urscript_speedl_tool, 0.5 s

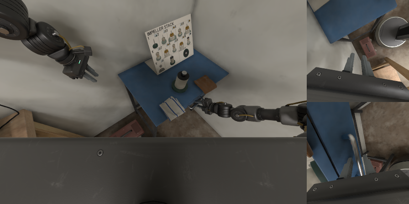R 341 719 368, -42 70 57, 42 71 -57, 31. L -287 388 344, 21 97 15, -6 16 -99, 22. Base. Head 0 62. Camera 1440, 0 88 47, 100 0 0

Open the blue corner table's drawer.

speedl(in_tool([0.001, 0.000, -0.002, 0.00, 0.00, 0.00]), a=5) # right
rq_move(255) # right
speedl(in_tool([0.000, 0.000, 0.000, 0.00, 0.00, 0.00]), a=5) # left
rq_move(204) # left
set_base([0.000, 0.000, 0.000])
set_head([0.00, 0.00])
